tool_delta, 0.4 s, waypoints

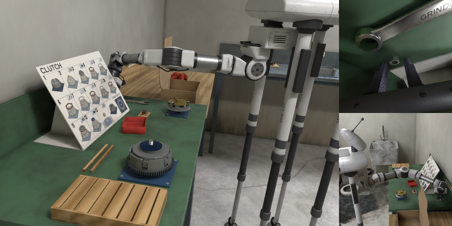R -303 438 1321, -25 81 -53, 91 0 -42, 33. Base. Camera 424, 2 35 94, 100 -6 0

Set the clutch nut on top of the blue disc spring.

R502500503500500500467 B500500500
